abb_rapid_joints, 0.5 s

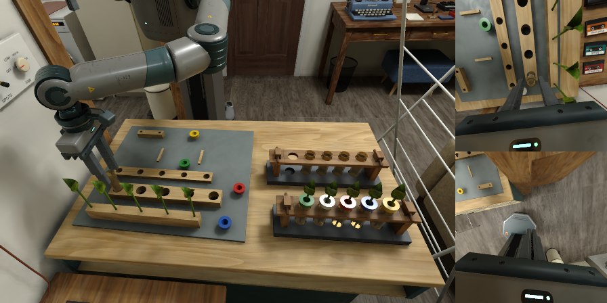R joints 127 38 -86 128 130 -93 92, 373 -142 1259, 0 0 -100, 0 -100 0, 2. L joints 84 29 -81 66 82 -94 -33, 754 247 984, 0 0 -100, 94 35 0, 41. Torso joints 746. Base. Camera 998 744 1485, -62 -33 -71, -43 90 -5
T_ROB_R: MoveAbsJ [127.3,38.0,-85.5,127.5,130.0,-93.2,91.9], vmax, fine, tool0;
T_ROB_R: g_MoveTo 2.0;
T_ROB_L: MoveAbsJ [84.3,29.0,-80.9,66.2,82.4,-93.7,-33.3], vmax, fine, tool0;
T_ROB_L: g_MoveTo 40.8;
Set_torso [746.3];
Set_base [0.0,0.0,0.0];

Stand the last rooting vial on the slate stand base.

T_ROB_R: g_MoveTo 6.0;
T_ROB_L: MoveAbsJ [84.1,29.0,-81.0,66.0,82.4,-93.3,-33.4], vmax, fine, tool0;
T_ROB_L: g_MoveTo 0.8;
Set_base [0.0,-0.1,0.0];
